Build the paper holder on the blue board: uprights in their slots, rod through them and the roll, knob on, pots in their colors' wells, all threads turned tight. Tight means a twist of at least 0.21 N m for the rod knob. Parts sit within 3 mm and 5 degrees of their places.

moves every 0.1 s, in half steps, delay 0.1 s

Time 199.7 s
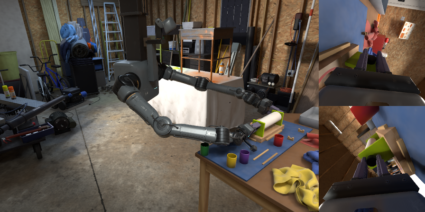C520 R631629505580500560474591534029e502615483 L683630540558526423516403479027e577600631

R500498500499500498510
R500498500492500494500
R500498500463500474500
R502498499431500450500e494496489
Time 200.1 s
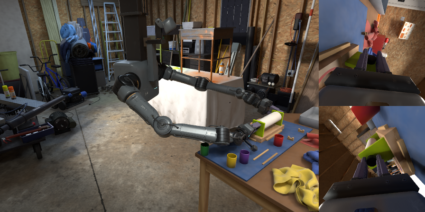C520 R631629505580500560479594528029e501615482 L683630540558526423516403479027e577600631

R502500499417500439500
R500504500415500437500
R497502500415500437500
R499502498415500437500
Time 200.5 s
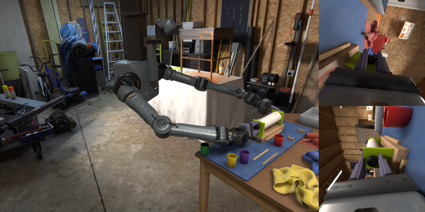C520 R631629505580500560524591467039e500613478 L683630540558526423515403479027e577600631

R500500500417500439500
R500500500417500439500
R500500500415498437500
R499500498415500437500
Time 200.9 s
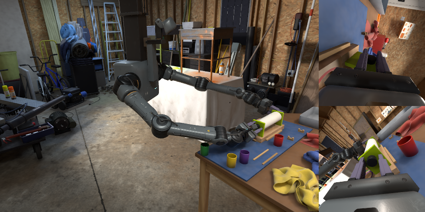C520 R631629505580500560557533425039e499609475 L683630540558526423515403479027e577600631

R499500498415500437500
R500502500422500442500
R502500499454500466500
R500500500484500490500
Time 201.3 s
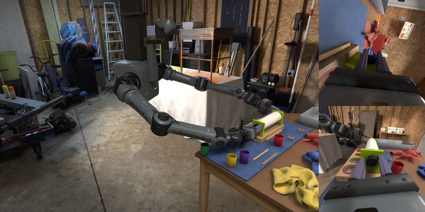C520 R631629505580500560555461426039e500605474 L683630540558526423515403479027e577600631

hold
hold
R500500500501500502461
hold
R500500500503500500500
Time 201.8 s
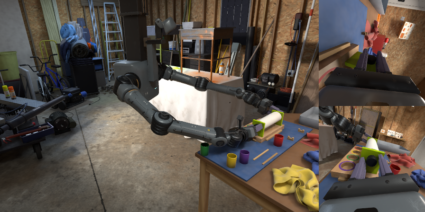C520 R631629505580501560555458428039e500605473 L683630540558526423515403479027e577600631

R500500500509500505500
R501500502537500526500
R501500502567500551500
R500500500582500559500
